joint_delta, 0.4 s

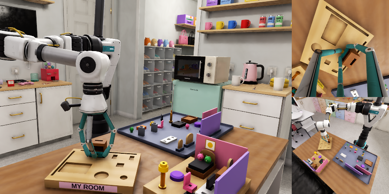R joints 96 70 -98 103 87 -81 -93, 573 -444 45, 2 0 -100, -60 80 -1, 28, tips 0 0 197, 25 15 200, -27 15 200. Torso joints 267. Base. Camera 1124 -841 374, -64 74 -20, 75 66 3

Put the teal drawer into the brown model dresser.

R500500500500501500500497t500500500i501501500m500501500 B500500500
